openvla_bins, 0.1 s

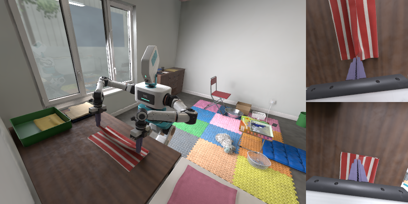R -463 192 1078, -12 94 31, 60 -18 78, 2. L -95 316 834, -12 94 31, 60 -18 78, 2. Base. Camera 1478, 3 -91 -41

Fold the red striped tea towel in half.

128 128 128 128 128 128 9 128 128 128 128 128 128 9 127 128 128
